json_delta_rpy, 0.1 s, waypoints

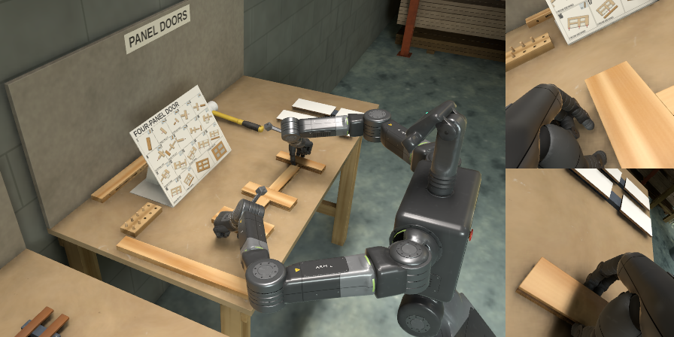R 568 -430 16, -1 0 -100, -6 -100 0, 37, tips 15 20 124, 23 72 125, 6 73 125, -10 42 56, -22 42 51. L 581 67 17, -2 -31 -95, -100 6 0, 17, tips 15 -24 124, 15 -69 125, 6 -43 75, -10 -40 66, -21 -39 60. Base. Camera -15 1115 1100, 37 -74 -57, -89 -46 1

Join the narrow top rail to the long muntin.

{"right": {"position": {"x": 0.6, "y": 1.6, "z": -0.5}, "rotation": {"roll": 0.4, "pitch": -0.4, "yaw": -0.4}, "grip": 0.23, "thumb": {"thumb_x": 3.3, "thumb_y": 31.7, "thumb_z": -10.3}, "index": {"index_x": -1.5, "index_y": -17.7, "index_z": -4.8}, "middle": {"middle_x": -0.4, "middle_y": -16.5, "middle_z": -5.9}, "ring": {"ring_x": -0.1, "ring_y": 0.2, "ring_z": -0.2}, "little": {"little_x": 0.7, "little_y": -0.9, "little_z": 0.7}}, "left": {"position": {"x": 0.1, "y": -1.2, "z": -0.1}, "rotation": {"roll": 0.4, "pitch": 0.0, "yaw": -0.7}, "thumb": {"thumb_x": 0.8, "thumb_y": 0.5, "thumb_z": 0.9}, "index": {"index_x": 0.2, "index_y": 1.2, "index_z": 0.0}, "middle": {"middle_x": -0.1, "middle_y": 0.0, "middle_z": 0.0}, "ring": {"ring_x": 0.0, "ring_y": -0.1, "ring_z": 0.1}, "little": {"little_x": 0.1, "little_y": 0.4, "little_z": -0.6}}, "base": {"forward": -0.1, "left": 0.0, "turn_left": 0.0}}
